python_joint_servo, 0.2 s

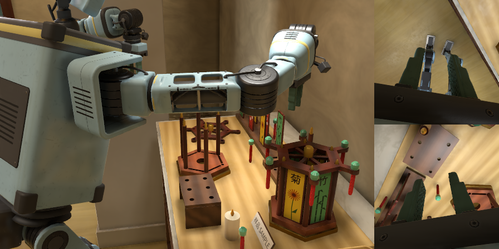R joints 111 59 -74 73 85 -105 98, 540 -485 281, -1 0 -100, -100 -9 1, 34. L joints 119 35 -80 110 -79 101 -103, 430 132 305, -1 0 -100, 0 -100 0, 34. Torso joints 450. Base. Camera -462 -937 683, 68 61 -40, 66 -75 -3
right.servo_j([1.930, 1.029, -1.287, 1.267, 1.483, -1.841, 1.709])
right.gripper.move(0.034)
left.servo_j([2.074, 0.609, -1.404, 1.927, -1.372, 1.761, -1.793])
left.gripper.move(0.034)
torso.move(0.450)
base.move(0.000, 0.000, 0.000)

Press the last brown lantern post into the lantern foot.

right.servo_j([1.918, 1.012, -1.289, 1.100, 1.432, -1.806, 1.552])
